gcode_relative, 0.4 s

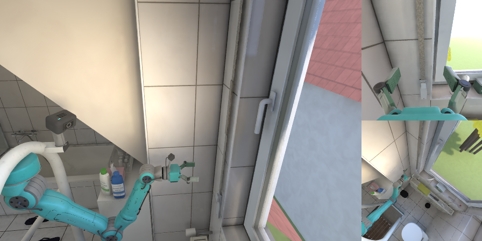R 1051 31 1286, 100 0 0, 0 -100 0, 96. Camera 894 -727 1911, 10 90 -42, 99 -10 1

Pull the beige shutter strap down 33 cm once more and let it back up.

M2
